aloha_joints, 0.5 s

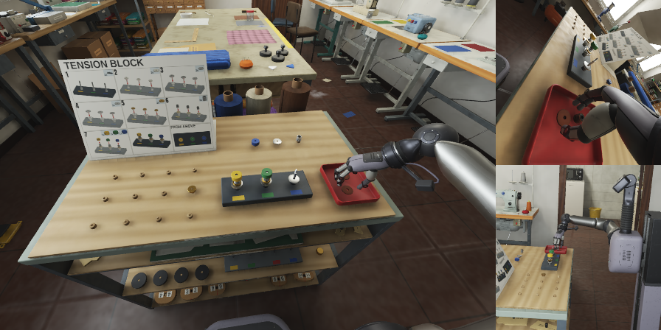R joints 143 89 44 97 -57 -76 -58, 423 -335 40, 1 2 -100, 44 90 2, 40, tips 13 13 104, 20 65 106, 6 66 105, -8 34 55. Torso joints 619. Base. Head -7 47. Camera 129 -12 472, 68 -8 -73, -12 -99 0
[2.499, 1.561, 0.774, 1.696, -0.993, -1.333, -1.018, 0.49, 0.013, 0.013, 0.104, 0.020, 0.065, 0.106, 0.006, 0.066, 0.105, -0.008, 0.034, 0.055, 0.619, 0.000, 0.000, 0.000, -0.119, 0.819]

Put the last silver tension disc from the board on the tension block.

[2.347, 1.189, 0.768, 1.543, -0.790, -1.066, -0.931, 0.49, 0.013, 0.014, 0.104, 0.020, 0.066, 0.106, 0.006, 0.066, 0.105, -0.008, 0.034, 0.055, 0.619, 0.000, 0.000, 0.000, -0.119, 0.819]
